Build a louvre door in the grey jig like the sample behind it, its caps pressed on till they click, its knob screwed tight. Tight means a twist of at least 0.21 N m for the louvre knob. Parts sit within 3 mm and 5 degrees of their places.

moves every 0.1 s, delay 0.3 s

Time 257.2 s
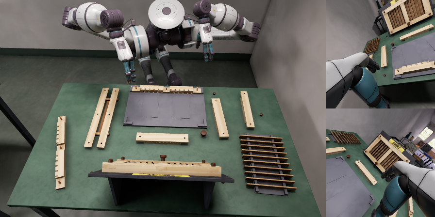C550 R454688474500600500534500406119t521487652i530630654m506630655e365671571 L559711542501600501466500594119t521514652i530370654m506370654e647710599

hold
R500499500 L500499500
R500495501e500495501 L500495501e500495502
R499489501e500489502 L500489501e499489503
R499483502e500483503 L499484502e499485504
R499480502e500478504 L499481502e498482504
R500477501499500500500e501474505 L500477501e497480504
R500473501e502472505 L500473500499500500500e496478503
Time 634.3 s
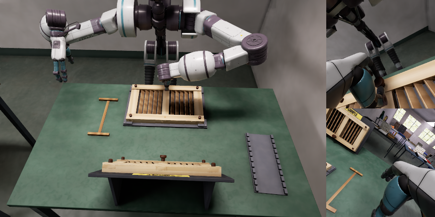C550 R374694481500600500496500400119t521486652i530630654m506630655e326712580 L504748509501600505514505401014t524466633i527420635m509444578e607659477

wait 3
L501501500
L502502500500501500500
hold
L500501500
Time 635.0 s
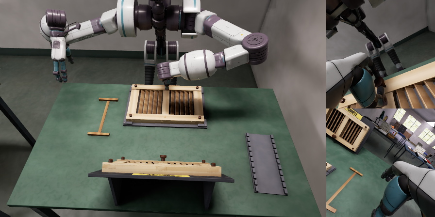C550 R374694481500600500496500400119t521486652i530630654m506630655e326712580 L504747509501600505514505401014t524466633i527420635m509444578e608658477

L498501500
L499502501
hold
L502501501
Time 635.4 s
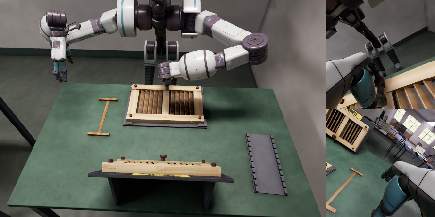C550 R374694481500600500496500400119t521486652i530630654m506630655e326712580 L504747509501600505513505401014t524466633i527420635m509444578e608659477

L502500500
L501501499
L500501498
L499501499
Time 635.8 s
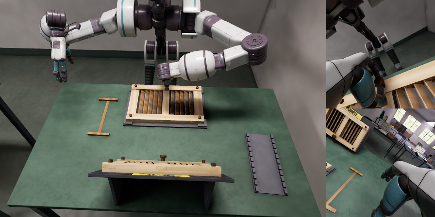C550 R374694481500600500496500400119t521486652i530630654m506630655e326712580 L504748510501600505513505401014t524466633i527420635m509444578e608659477

L499501500
L499502501
L500503501
L500504501
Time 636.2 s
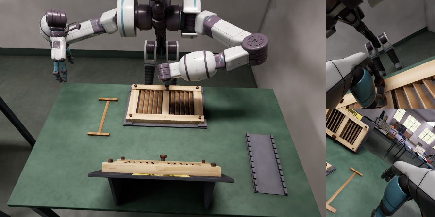C550 R374694481500600500496500400119t521486652i530630654m506630655e326712580 L504748509501600505513505401014t524466633i527420635m509444578e608659477

L500500500
hold
hold
hold
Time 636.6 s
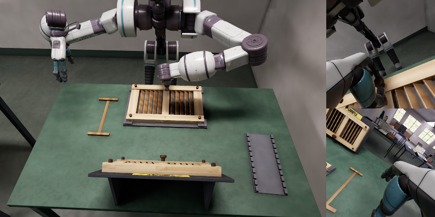C550 R374694481500600500496500400119t521486652i530630654m506630655e326712580 L504749509501600505513505401014t524466633i527420634m509444578e608660477

hold
hold
L500497500
L500494500
L500494500
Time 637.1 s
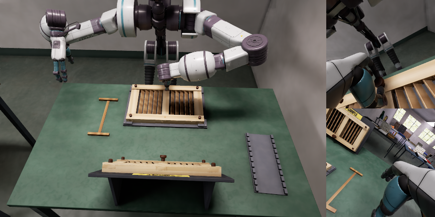C550 R374694481500600500496500400119t521486652i530630654m506630655e326712580 L504748509501600505513505401014t524466633i527420634m509444578e608660477

hold
hold
hold
L500501501
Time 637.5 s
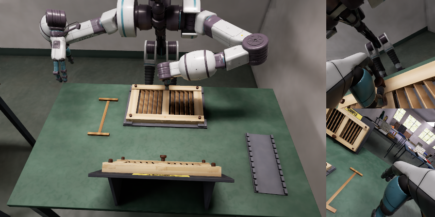C550 R374694481500600500496500400119t521486652i530630654m506630655e326712580 L504747509501600505513505401014t524466633i527420634m509444578e608659477

L499501502
L499502502
hold
L500502500500499500500
L499502500
hold
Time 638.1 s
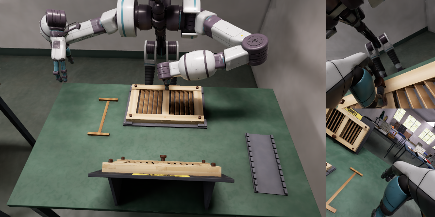C550 R374694481500600500496500400119t521486652i530630654m506630655e326712580 L504747510501600505513505401014t524466633i527420634m509444578e608660477

L500501501
hold
L502500500t501493497i501508498
L501500499
